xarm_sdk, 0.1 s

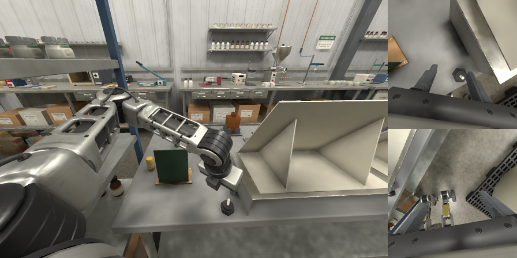R 400 -266 305, 0 0 -100, 0 -100 0, 110. L 395 156 90, 37 0 -93, -2 -100 0, 62. Base. Camera 113 55 446, 70 54 -47, 61 -79 0
right.set_servo_cartesian([400.1, -265.5, 304.9, -180.0, 0.0, 0.0])
right.set_gripper_position(850)
left.set_servo_cartesian([395.4, 156.1, 90.5, -179.8, -22.0, -1.2])
left.set_gripper_position(478)
base.move(0.0, 0.0, 0.0)

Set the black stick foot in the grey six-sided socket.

right.set_servo_cartesian([400.2, -265.4, 304.9, -180.0, 0.0, 0.0])
left.set_servo_cartesian([392.9, 148.6, 90.4, -180.2, -22.3, -9.0])
base.move(-0.1, 0.0, 0.0)
